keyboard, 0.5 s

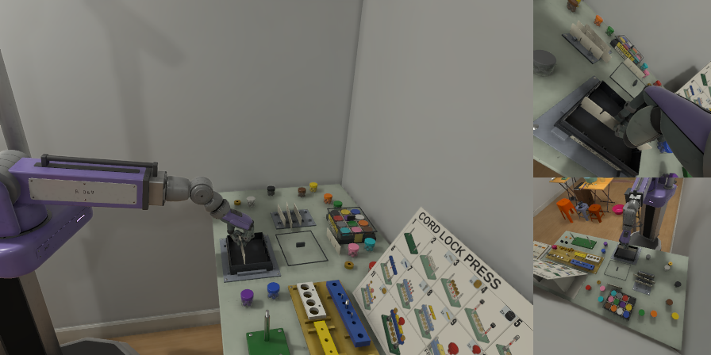R -70 680 945, 3 100 -5, 98 -2 20, 0, tips 15 41 121, 23 54 121, 6 53 123, -8 29 64, -17 31 56. Base. Camera 1539, 1 43 90, 100 -1 0

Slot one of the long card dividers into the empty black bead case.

> f4 s2 i3
